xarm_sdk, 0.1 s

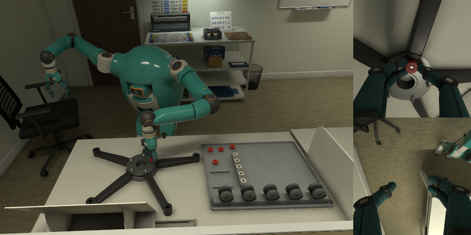R 284 -472 192, 1 0 -100, -35 94 0, 67, tips 0 -43 145, 12 41 147, -12 42 147. L 515 219 60, 1 0 -100, 72 69 0, 17, tips 0 18 144, 12 -17 146, -12 -15 146. Base. Camera 1268 613 872, -78 -27 -56, -31 95 -3
right.set_servo_cartesian([284.1, -472.0, 192.5, -179.8, 0.3, -159.6])
right.set_gripper_position(452)
right.move_thumb(0.0, -42.7, 145.4)
right.move_index(11.5, 41.4, 146.9)
right.move_middle(-11.5, 41.5, 146.6)
left.set_servo_cartesian([515.2, 218.9, 60.4, 179.9, 0.4, 133.6])
left.set_gripper_position(115)
left.move_thumb(0.0, 18.3, 144.1)
left.move_index(11.5, -16.5, 145.6)
left.move_middle(-11.5, -15.2, 145.9)
base.move(0.0, 0.0, 0.0)

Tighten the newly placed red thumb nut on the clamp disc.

right.set_servo_cartesian([284.0, -471.7, 192.6, -179.8, 0.3, -159.6])
right.set_gripper_position(453)
right.move_thumb(0.0, -43.1, 145.4)
right.move_index(11.5, 41.7, 146.9)
right.move_middle(-11.5, 42.0, 146.5)
left.set_servo_cartesian([515.2, 219.0, 56.4, 179.6, 0.0, 107.6])
left.set_gripper_position(17)
left.move_thumb(0.0, -5.5, 131.9)
left.move_index(11.5, 3.3, 137.8)
left.move_middle(-11.5, 4.6, 138.0)
base.move(-0.2, -0.1, 0.0)
